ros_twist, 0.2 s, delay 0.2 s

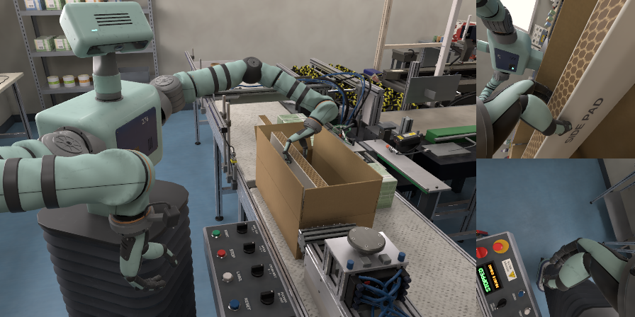R 338 -346 335, 37 53 -76, -44 -63 -65, 24, tips 12 21 104, 18 58 105, 3 58 105. L 455 355 223, 9 -35 -93, 86 50 -10, 38, tips 13 -12 104, 17 -63 105, 3 -63 105. Base. Camera 590 -731 780, -27 85 -46, 95 30 0

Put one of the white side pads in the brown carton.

right_twist: {linear: {x: 0.000, y: 0.000, z: 0.000}, angular: {x: 0.00, y: 0.00, z: 0.00}}
right_gripper: {position: 0.024}
right_thumb: {thumb_x: 0.000, thumb_y: 0.000, thumb_z: 0.000}
right_index: {index_x: 0.000, index_y: 0.000, index_z: 0.000}
right_middle: {middle_x: 0.000, middle_y: 0.000, middle_z: 0.000}
left_twist: {linear: {x: -0.009, y: -0.004, z: -0.119}, angular: {x: -0.12, y: 0.20, z: 0.00}}
left_gripper: {position: 0.023}
left_thumb: {thumb_x: -0.008, thumb_y: -0.001, thumb_z: 0.000}
left_index: {index_x: 0.000, index_y: 0.000, index_z: 0.000}
left_middle: {middle_x: 0.000, middle_y: 0.000, middle_z: 0.000}
cmd_vel: {linear: {x: 0.000, y: 0.000}, angular: {z: 0.00}}
